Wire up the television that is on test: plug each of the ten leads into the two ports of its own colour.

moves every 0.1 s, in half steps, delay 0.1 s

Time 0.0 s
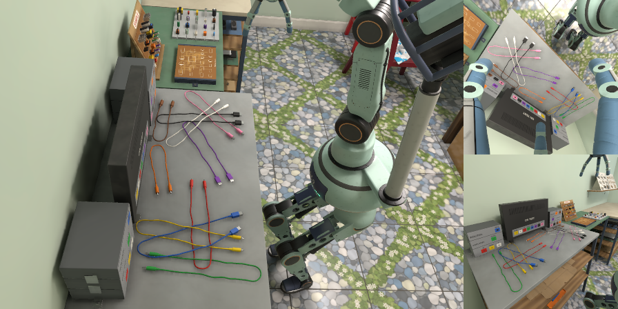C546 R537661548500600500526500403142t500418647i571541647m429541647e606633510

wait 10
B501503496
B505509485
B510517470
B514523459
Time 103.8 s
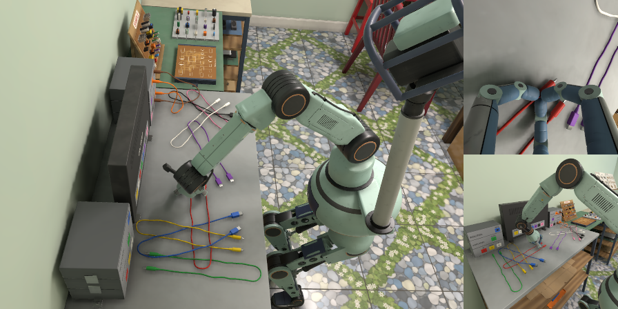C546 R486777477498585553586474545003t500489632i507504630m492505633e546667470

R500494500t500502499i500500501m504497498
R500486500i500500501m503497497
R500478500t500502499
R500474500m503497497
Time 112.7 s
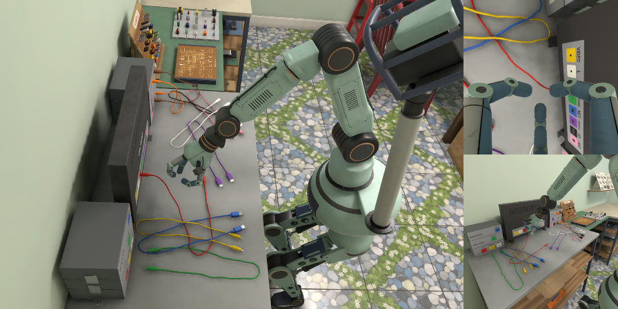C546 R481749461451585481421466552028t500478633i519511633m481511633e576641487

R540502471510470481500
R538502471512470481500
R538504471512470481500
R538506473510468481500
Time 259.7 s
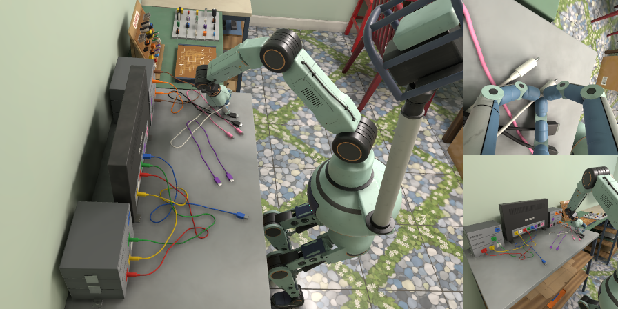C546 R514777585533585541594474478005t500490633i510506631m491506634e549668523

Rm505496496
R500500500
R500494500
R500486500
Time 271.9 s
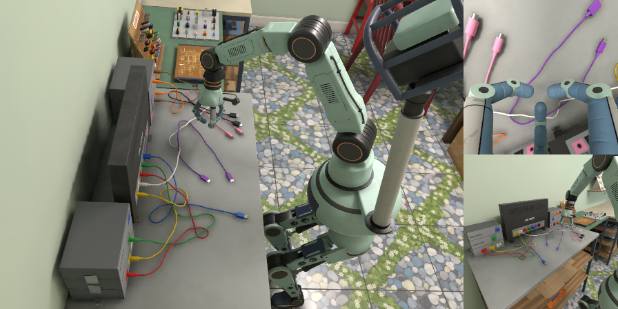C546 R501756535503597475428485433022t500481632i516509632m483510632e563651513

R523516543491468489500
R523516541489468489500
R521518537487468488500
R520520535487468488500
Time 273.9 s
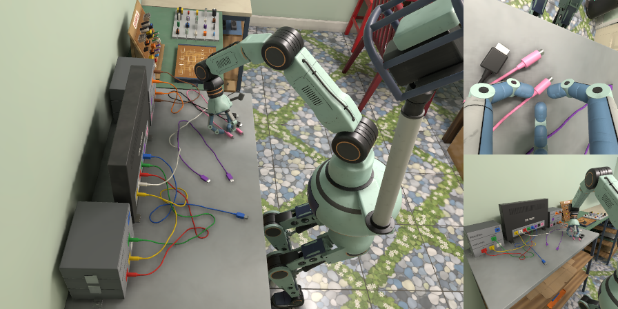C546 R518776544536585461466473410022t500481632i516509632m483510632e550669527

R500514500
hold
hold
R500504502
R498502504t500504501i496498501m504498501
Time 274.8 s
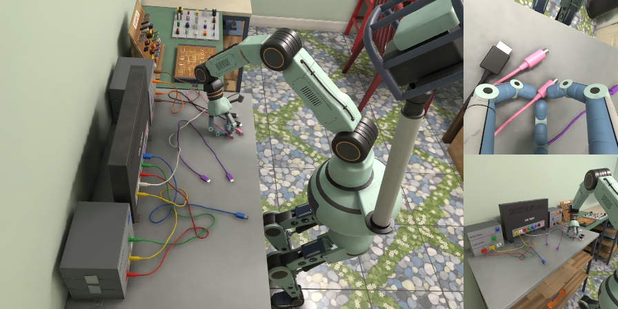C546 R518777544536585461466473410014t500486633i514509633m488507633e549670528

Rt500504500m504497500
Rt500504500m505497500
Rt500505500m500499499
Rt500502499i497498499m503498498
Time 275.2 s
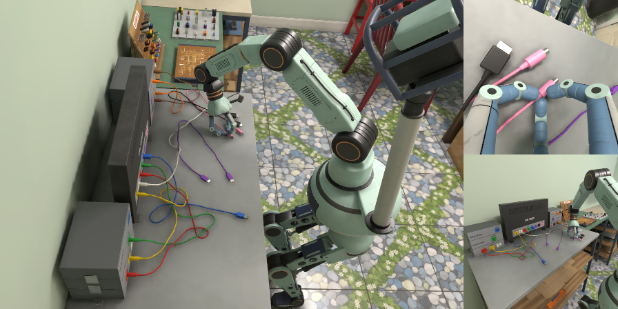C546 R518777544536585461466473410010t500489633i515509632m491506634e549670528

Rt500504497i494496497m506496495
hold
hold
hold
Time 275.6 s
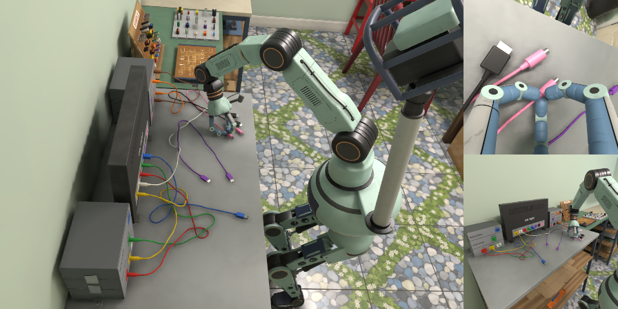C546 R518777544536585461466473410006t500490633i511506630m492506633e549670528

R500496500
R500488500
R502480500
R502474500i500500501
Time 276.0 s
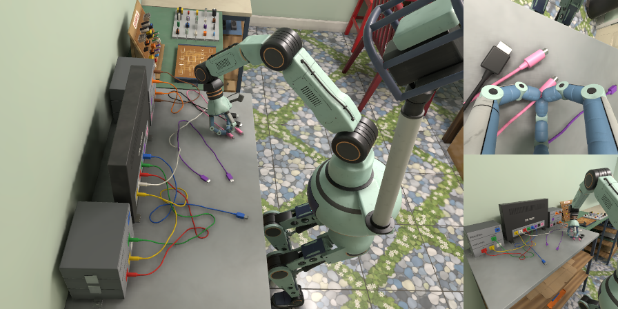C546 R518775544536585461466473410004t500491633i509505629m492506633e550669527

R500466500t500502498m504496497
R498462500
R498460500i501501501
R500462500
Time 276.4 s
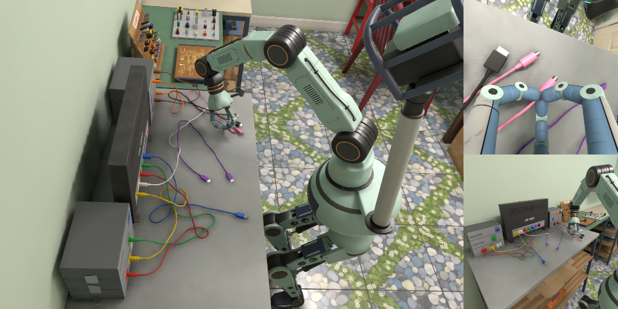C546 R518768544536585461466473410004t500490632i509505629m492506633e553665526

R500478500
R500492500
hold
hold
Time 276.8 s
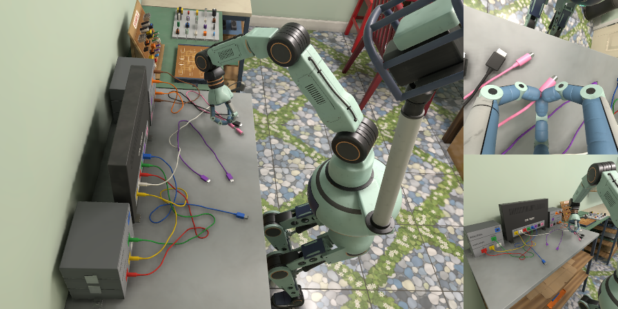C546 R518763544536585461466473410004t500490632i509505629m493506633e554664525

R498488502501514506500t500505497i499499500m506495495
R496474503502528512500t500506497i497498499m508494494
R495472505502534514500t500506496
R493478505500534514500i497499499
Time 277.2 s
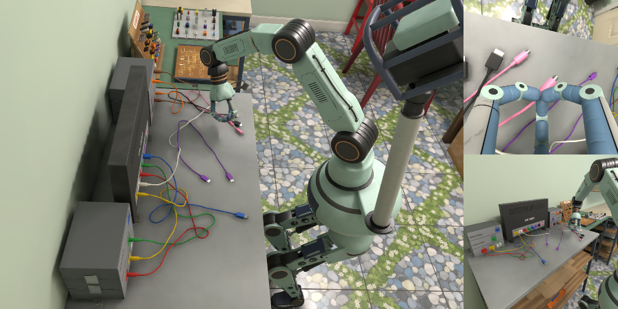C546 R517759545523587457453471417002t500491633i508504629m493507633e559659525

R489482505500534514500t500506496m509493493
R489484507500534512500
R489486507498534512500
R487488506498534512500
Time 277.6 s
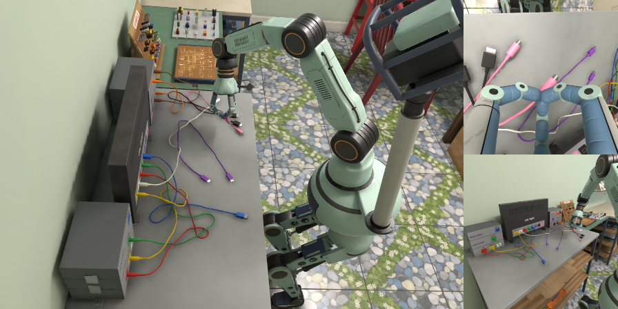C546 R513756546500588453434465434002t500491633i507504629m493507633e564654524

R485490506497534510500
R487492506497534510500
R485494506497536510500
R485494508497536508500
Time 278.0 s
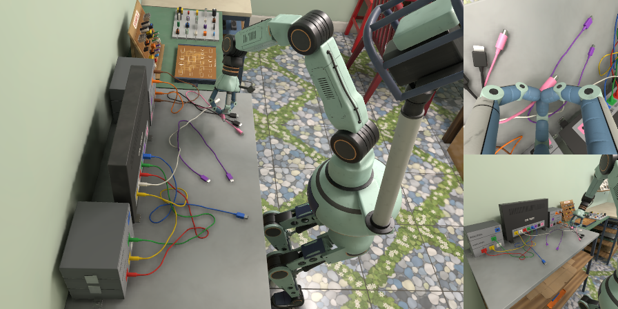C546 R510754547483587453423459451002t500491633i507504629m493507633e568651523

R485496508495534507500
R485498506495534507500
R483498506495536507500
R483500506493536505500
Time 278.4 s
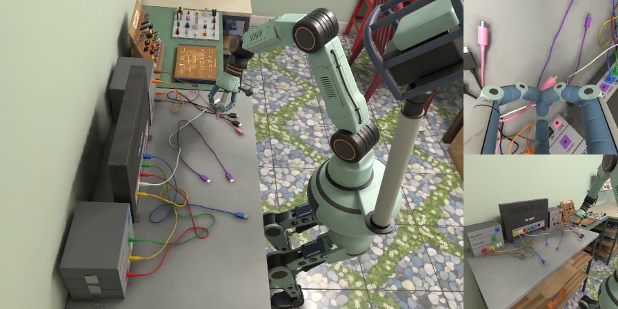C546 R505753549465583457415453478002t500491633i507504629m493507633e571649522

R483500508493534505500
R483502508493534505500
R483504506491536505500
R481504508492536503500
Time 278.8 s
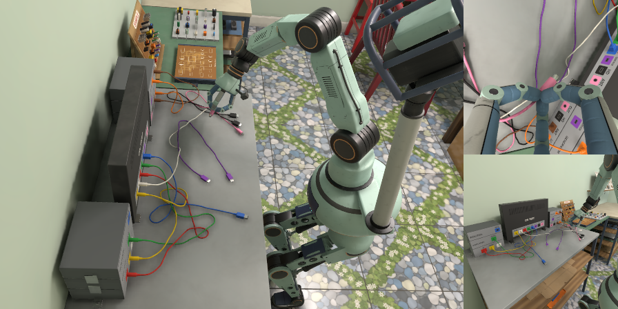C546 R502754550453580463414450501002t500491633i507504629m493507633e572648522

R481506508492534503500
R481508506492534503500
R479510507492536503500
R479510507490536503500
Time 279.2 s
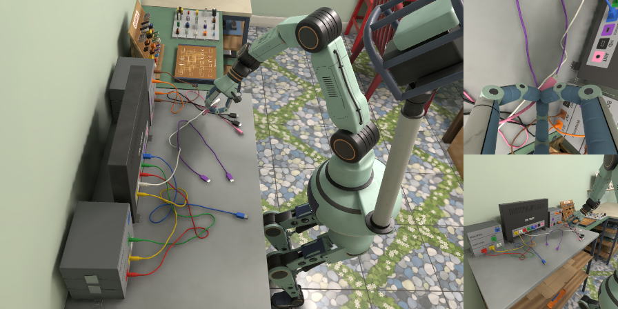C546 R497755552443577471418449527002t500491633i507504629m493507633e572648521

R479512507490534503500
R477512507490534501500
R477514507490534501500
R477516507488534500500
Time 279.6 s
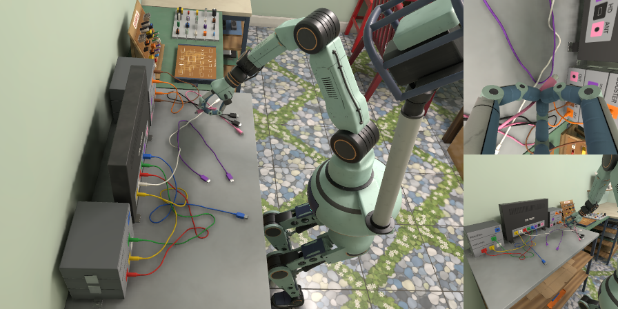C546 R491758554436574481429452552002t500491633i507504629m493507633e570649521

R475520507488534500500
R471522506488534500500
R471524506488534498500
R469526504488534498500
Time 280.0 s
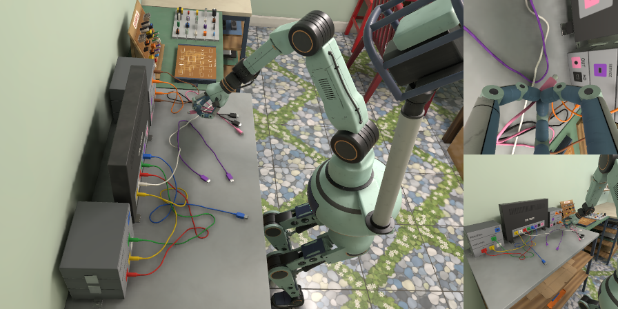C546 R485763556432573491445459573002t500491633i507504629m494507633e566651521

R463530503488534500500
R455534502488530498500
R437526502492518499500t500507496i497499499m509492493
R421516502t500508495i496498497m510491491
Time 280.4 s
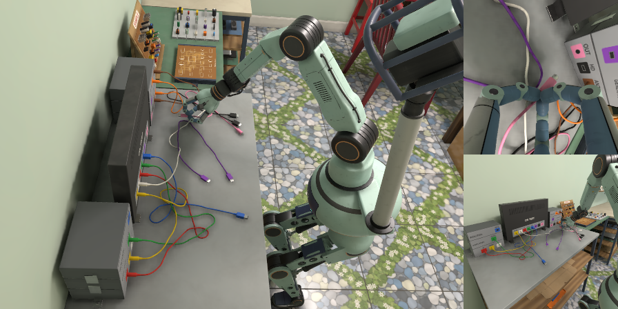C546 R474769557432573498461466586002t500491633i507504629m494507634e559657521

R423510500i495497497m511491491
R430506499t500509494m512490490
R446502499i494497497
R462500499t500507496i497499499m509492493
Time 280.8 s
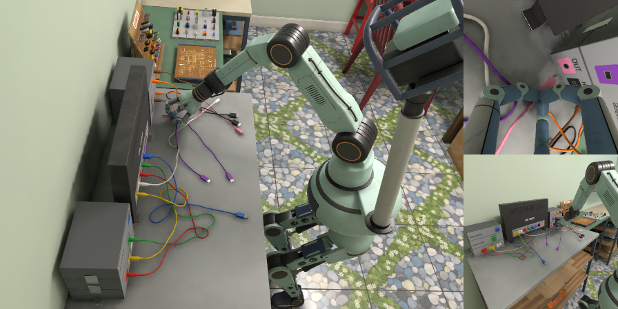C546 R459771556432573498461466586001t500492633i507503629m494507634e552664522

R480498501
Rt500507495
Rm510491492
hold
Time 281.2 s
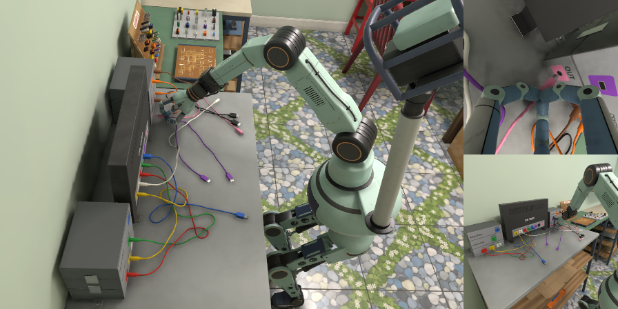C546 R457771556432573498462466586001t500492633i507503630m494507634e551665522

R498500500500502502500
R490504499500508502500
R482508500500512502500
R484508502502510502500
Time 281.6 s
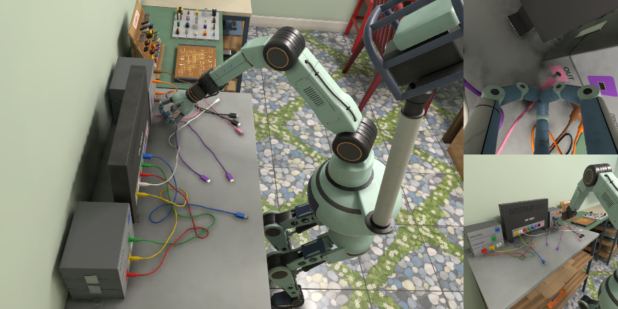C546 R454771556431572502466466588001t500492634i507503630m494507634e550666521

R491508505
R493506505
R493506505
R494502501500500502500
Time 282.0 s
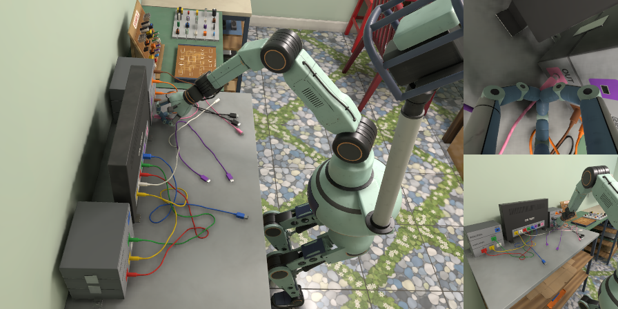C546 R453773557431572504468465588001t500492634i507503630m494507635e548668522

R492496499499500506500t500508494i495498497m511491490
R492490497499500508500t500509493i494498496m512490489
R491488495501500508500t500510493i493497495m513490488
R491490495
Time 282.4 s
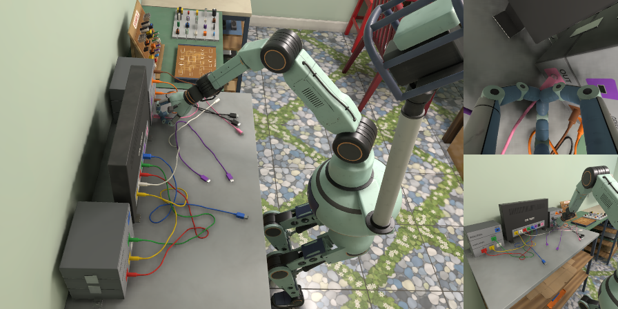C546 R452772557428569504470464588001t500492633i507503630m494507634e549667522

hold
hold
hold
hold
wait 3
